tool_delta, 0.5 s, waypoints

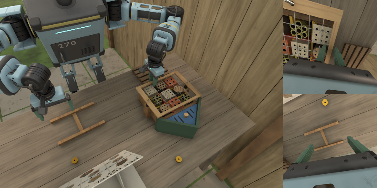R -333 651 427, 0 100 0, -90 0 -43, 110. L 79 722 679, 0 100 -1, -50 1 87, 26. Base. Camera 1651, 2 77 63, 100 -2 0

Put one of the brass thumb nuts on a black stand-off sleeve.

R531504530500500486479 L504502465499499500500 B500500500
